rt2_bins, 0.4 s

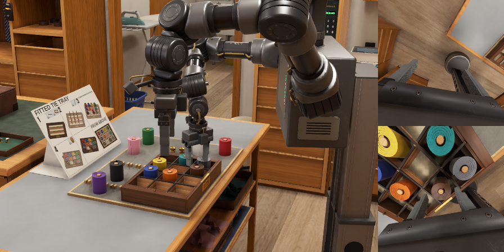R 409 -179 115, 1 0 -100, -77 -63 -1, 65. L 449 473 444, 0 0 -100, 0 -100 0, 110. Base. Camera 328 1629 894, 6 -94 -34, -100 -6 0

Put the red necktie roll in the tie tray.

0 111 77 133 120 122 117 87 128 128 128 128 128 128 0 128 128 128
